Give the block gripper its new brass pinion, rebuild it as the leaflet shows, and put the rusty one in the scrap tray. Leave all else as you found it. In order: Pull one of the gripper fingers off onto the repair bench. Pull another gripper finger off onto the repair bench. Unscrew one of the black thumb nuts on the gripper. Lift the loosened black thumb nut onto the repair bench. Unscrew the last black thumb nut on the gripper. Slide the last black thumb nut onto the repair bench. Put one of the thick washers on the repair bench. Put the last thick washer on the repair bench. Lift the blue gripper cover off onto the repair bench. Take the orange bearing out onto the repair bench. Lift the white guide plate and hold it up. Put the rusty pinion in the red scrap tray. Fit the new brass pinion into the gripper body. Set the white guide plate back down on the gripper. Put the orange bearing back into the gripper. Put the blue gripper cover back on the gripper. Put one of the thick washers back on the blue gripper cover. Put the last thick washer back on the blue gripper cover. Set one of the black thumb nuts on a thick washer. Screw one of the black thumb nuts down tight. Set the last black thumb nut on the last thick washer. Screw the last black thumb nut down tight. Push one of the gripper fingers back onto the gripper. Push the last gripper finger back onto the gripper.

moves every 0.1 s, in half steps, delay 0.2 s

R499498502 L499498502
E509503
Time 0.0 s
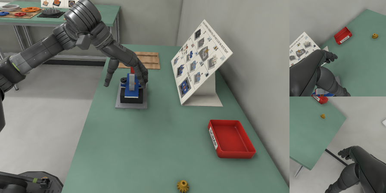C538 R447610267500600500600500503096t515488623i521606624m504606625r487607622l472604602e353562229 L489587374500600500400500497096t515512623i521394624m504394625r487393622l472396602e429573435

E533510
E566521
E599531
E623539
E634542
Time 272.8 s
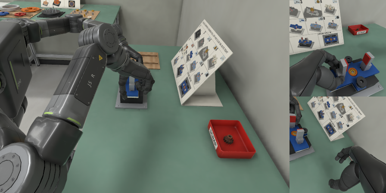C538 R497594372500600500587500550055t515512625i524582625m506582625r490540566l479539559e455578290 L493619441500580441400501502016t516471624i523439625m506440626r490457556l478458551e407589520

L498488498
hold
hold
Lt503477492i498512496m501512494
L498490500t501492498i499504499m501504498
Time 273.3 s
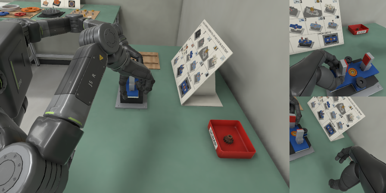C538 R497594372500600500587500550055t515512625i524582625m506582625r490540566l479539559e455578290 L493618441499580441400500502016t515471624i524440625m504440626r490457556l478458551e407588520

Lt500501500i500499500m500499500
Lt500501500i500499500m499499500
Lt501501500i500498500m499498500
Lt501501500i500498500m499498500
Lt501505500i500494500m500493500r500501501l500501501
Lt500508500i500491500m501491500r500501502l501503503
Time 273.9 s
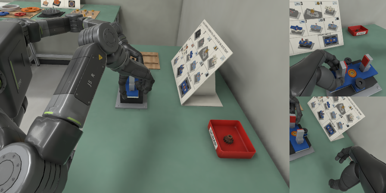C538 R497594372500600500587500550055t515512625i524582625m506582625r490540566l479539559e455578290 L493617441500580440400501502021t515473624i524438626m504438626r490457556l478458551e407588520

Lt500505500r500502506l501503506
Lt500501500m502496500r500501504l501501504
Ll500500502
Lr500502503l500500502
L498496500m500500499r500502503
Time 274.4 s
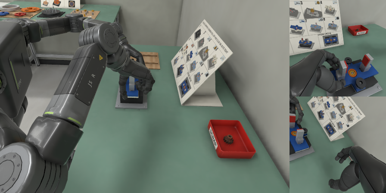C538 R497594372500600500587500550055t515512625i524582625m506582625r490540566l479539559e455578290 L493617441499580440400501502037t515480624i524428626m505428626r490459561l478461556e407588520

L498480502r500501503e500484502
L497462504502500500500r500500502l501500502
L497450512514500500500
L497450523528500501500t500503500i500497500m500497500r500499501
L498454534534498500500t500507500i500493500m500493500r500499501l500500501
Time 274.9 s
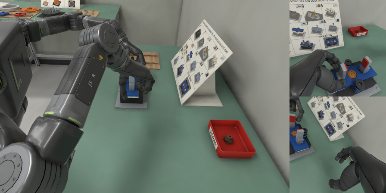C538 R497594372500600500587500550055t515512625i524582625m506582625r490540566l479539559e455578290 L492613442499581442400501502036t515479624i524428626m506428625r490461565l479461558e407585521

L497464543536498500500
L496474547536500500500
L496480551536500500500m500498500
L498486553536500500500
L498490551536498500500
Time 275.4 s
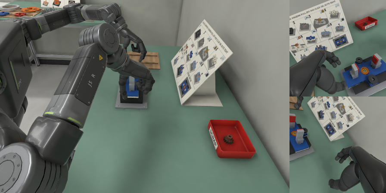C538 R497594372500600500587500550055t515512625i524582625m506582625r490540566l479539559e455578290 L492604453500595468400500502049t515485624i524421626m506421625r490460566l478461560e409575520

L498494547536498500500
L497496541534500500500e502474496
L497496525522500499500
hold
L498498500502500500500
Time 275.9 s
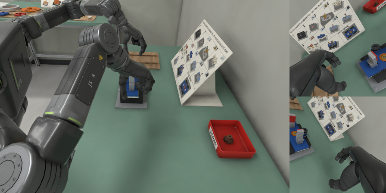C538 R497594372500600500587500550055t515512625i524582625m506582625r490540566l479539559e455578290 L492603466500600498400500501050t515485624i524421626m506421625r490460566l478461560e409569519

hold
hold
hold
hold
hold
